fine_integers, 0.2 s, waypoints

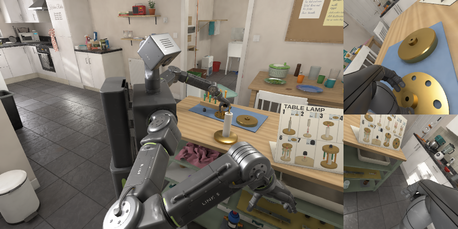R 313 -473 1024, 0 0 -100, 100 0 0, 81, tips 13 -10 103, 18 89 104, 3 90 105, -11 90 102, -24 88 86. L 582 400 863, 0 0 -100, -98 18 0, 38, tips 13 -14 105, 20 -65 105, 5 -65 105, -8 -34 55, -18 -33 49. Base. Camera 10 -772 1476, 14 88 -45, 99 -16 -1
31340,-47345,102395,-22195,-22201,8,8060,1253,-1035,10329,1775,8899,10427,330,8962,10528,-1055,8990,10218,-2367,8784,8576,58229,40027,86269,-20140,24110,8,3845,1256,-1376,10459,1992,-6496,10548,537,-6466,10522,-788,-3387,5489,-1815,-3257,4949,0,0,0

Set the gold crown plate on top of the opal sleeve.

31343,-47345,102382,-22203,-22201,7,8060,1252,-1034,10329,1776,8898,10428,330,8961,10529,-1056,8989,10218,-2367,8783,8577,58233,39994,84696,-20134,24106,-4,2887,1255,-1845,10458,1993,-6039,10547,538,-6011,10523,-788,-3388,5501,-1803,-3271,4929,1,-3,-2
